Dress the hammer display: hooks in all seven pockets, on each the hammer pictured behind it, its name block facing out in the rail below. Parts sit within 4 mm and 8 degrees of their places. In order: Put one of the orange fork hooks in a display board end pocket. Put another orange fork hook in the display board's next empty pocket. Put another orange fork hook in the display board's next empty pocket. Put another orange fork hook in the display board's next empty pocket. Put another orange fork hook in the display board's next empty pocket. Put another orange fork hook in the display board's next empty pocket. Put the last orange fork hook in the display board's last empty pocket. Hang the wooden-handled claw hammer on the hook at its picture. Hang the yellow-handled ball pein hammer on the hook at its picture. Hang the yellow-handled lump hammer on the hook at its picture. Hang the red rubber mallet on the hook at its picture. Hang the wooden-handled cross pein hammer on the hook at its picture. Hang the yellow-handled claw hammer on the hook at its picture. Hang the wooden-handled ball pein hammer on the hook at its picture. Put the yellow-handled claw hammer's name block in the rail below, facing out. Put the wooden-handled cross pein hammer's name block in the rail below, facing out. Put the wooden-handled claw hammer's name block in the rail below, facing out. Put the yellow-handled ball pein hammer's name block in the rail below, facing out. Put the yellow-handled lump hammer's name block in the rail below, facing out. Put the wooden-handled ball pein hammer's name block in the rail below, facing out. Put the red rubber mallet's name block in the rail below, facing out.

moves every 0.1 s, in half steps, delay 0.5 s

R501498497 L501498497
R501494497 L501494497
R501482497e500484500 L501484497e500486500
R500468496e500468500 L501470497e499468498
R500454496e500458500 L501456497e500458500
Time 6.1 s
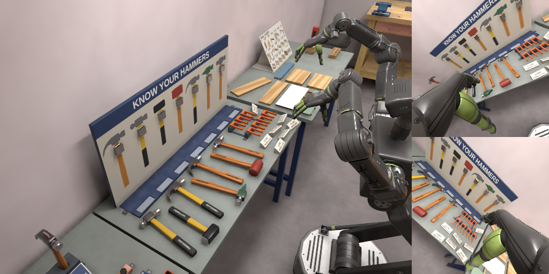C539 R622669604500600500407500537096t515488623i521606624m504606625r487607622l472604602e710659596 L603689513500600499593500463096t515512623i521394624m504394625r487393622l472396602e608658431

R500446496e496454497 L500446496e503456501
R500446496e495454496 L500448496e503456501
R501454497e499458498 L501456497e500458500
R501458497e501460502 L501460497e500460500
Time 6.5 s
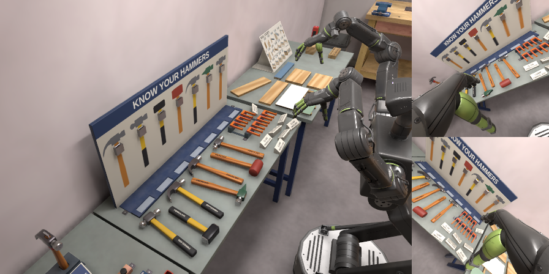C539 R622666604500600500407500537096t515488623i521606624m504606625r487607622l472604602e710656596 L603686513500600499593500463096t515512623i521394624m504394625r487393622l472396602e608655431

R501460497e501460502 L501460497e500460500
R501458497e500458500 L500456496e500460500
R501456497e500458500 L500456496e500460500
R501454497e500458500 L501456497e500458500
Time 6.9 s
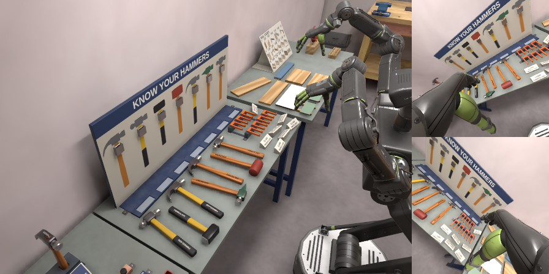C539 R622655603500600500407500537096t515488623i521606624m504606625r487607622l472604602e709646595 L603675513500600499593500463096t515512623i521394624m504394625r487393622l472396602e608645431

R501458497e501460502 L501460497e500458500
R503464496e504462503 L501466497e497460499
R502476495e505470506 L503476496e496468497
R502488495e504486503
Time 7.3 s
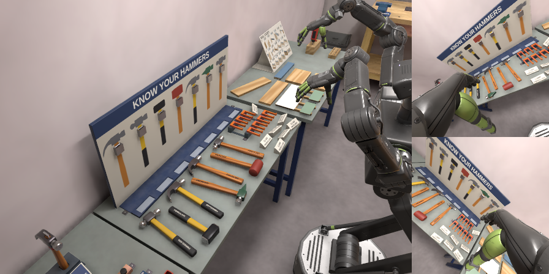C539 R622646604500600500407500537096t515488623i521606624m504606625r487607622l472604602e709637595 L603666513500600499593500463096t515512623i521394624m504394625r487393622l472396602e608636431

hold
hold
hold
hold
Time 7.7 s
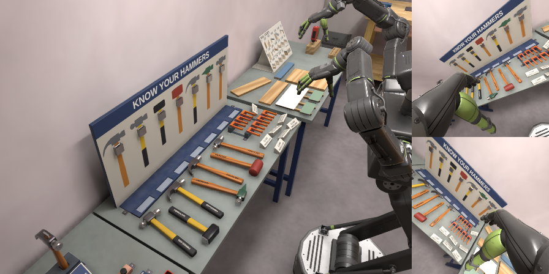C539 R622639604500600500407500537096t515488623i521606624m504606625r487607622l472604602e710629596 L603659513500600499593500463096t515512623i521394624m504394625r487393622l472396602e608628431

L501496497
Rr500498500
Ri501500500m501500500r500475500l501490505
Ri502500500m502500500r501445484l504460505
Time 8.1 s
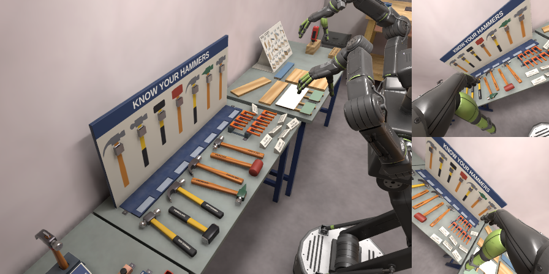C539 R622639604500600500407500537096t515488623i521606624m504606625r487607622l472604602e710629596 L603659513500600499593500463096t515512623i521394624m504394625r487393622l472396602e608628431

Ri502500500r502442458l507438483
Rr502463446l506449456
Rr501488463l503477457
Rl500498474
Rr500501497l500500494
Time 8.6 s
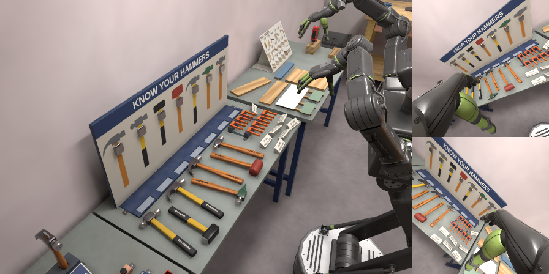C539 R622639604500600500407500537096t515488623i522605624m505606625r487590622l472598606e710629596 L603659513500600499593500463096t515512623i521394624m504394625r487393622l472396602e608628431

R502502499502498499500t500506501i500491501m500493500r501500499l500501496 L504500498501502497500
R505518502504492498500t500512501i500485501m500488500 L516504505507506487500
R512538505506484499500t500514501i501486500m500488500 L530508514514510475500
R514562511510476497500t500513500i501489500m500488500 L544514524519518459500
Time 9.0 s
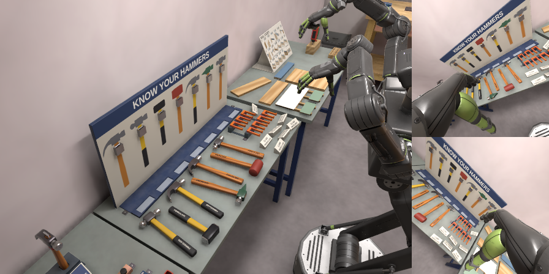C539 R622639604500600500407500537096t515488623i523606624m506606625r489540568l479538566e710629596 L603659513500600499593500463096t515512623i521394624m504394625r487393622l472396602e608628431

R515580515512470498500t500513500i500495500m500488500 L558512533524522447500
R515590517514466497500t500506500i500494500m500489500 L566502536530522437500
R516592519517464498500t500506500i500495500m501495500 L569486534536522430500e452560491
R518592518517466498500t500501500i500499500m501500500 L565468525538518426500e456564489
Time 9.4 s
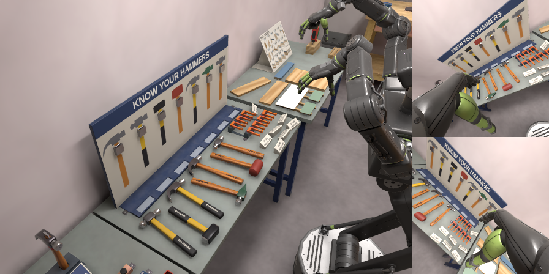C539 R623642604501600502406500534084t515497624i523593626m506597625r490540566l478539560e712632599 L605660514507600502592495460096t515512623i521394624m504394625r487393622l472396602e606630430

R522592516516466501500t500510499i500496500m500497499r500501498l501500499 L557450515539514423500e459568490
R526594516517464502500t500499500i500499500m500499500r499500500l501500500 L542434507538510422500e461572491
R529594517517464502500t500507500i500495500m500495500r500500499l500500499 L526422502535508421500e466574491
R532594517517466502500t500497500i499500500m500500501r500500501l500500501 L504414495535504419500e470574491
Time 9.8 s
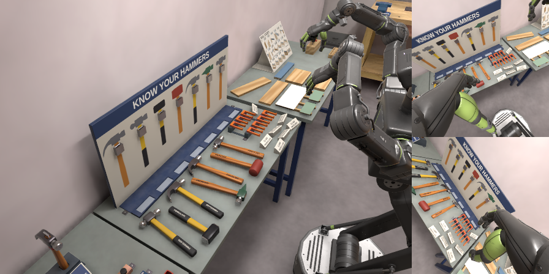C539 R626660609501599512401500511059t515509624i524584625m506583625r490540566l478539559e718646608 L620661523548586516576469443096t515512623i521394624m504394625r487393622l472396602e596641430

R536594517517466502500i500501500 L485408488533500420500
R540592515518466504500 L460408480533496420500
R545594513517466507500e501684479 L441410474530494419500
R548592511517468507500 L424420470527494421500
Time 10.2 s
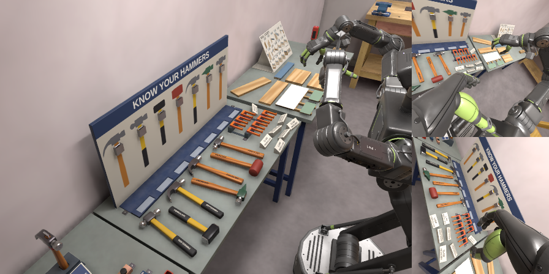C539 R630681614496597524401499484052t515514624i524581625m506581625r490540566l479539559e724667616 L632648527587540528546452426096t515512623i521394624m504394625r487393622l472396602e588656428

R556590512517468507500 L410430466525492422500
R560588512516468510500 L397444463521490424500
R565588512516468510500 L390458462519490427500
R567586512514466511500 L387472460517490433500
